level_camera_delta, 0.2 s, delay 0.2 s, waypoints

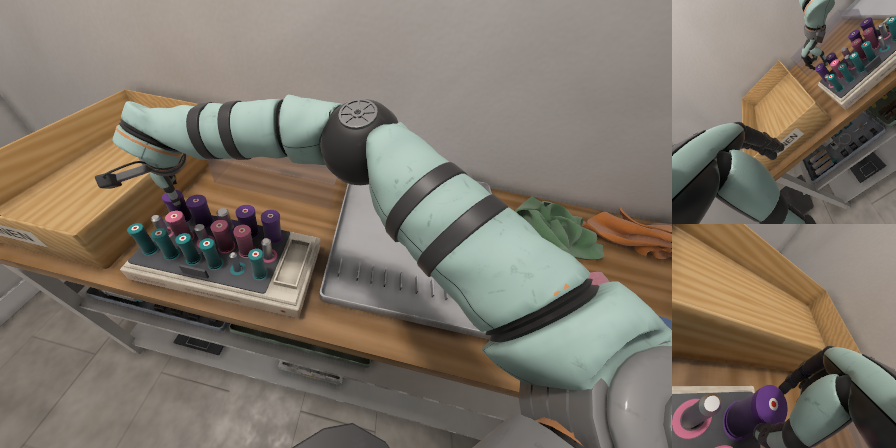R -296 381 407, 0 100 0, -56 0 83, 23, tips 13 15 104, 12 64 105, 5 37 56. L -537 206 25, 0 100 0, -6 0 -100, 81, tips 13 10 103, 18 -89 104, 3 -90 105. Base. Head -27 37. Camera 1299, 7 73 68, 100 -9 0

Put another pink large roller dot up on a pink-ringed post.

R533464512500501500501t500499500i500501500m500500505 L500500500500500500500 B500499501
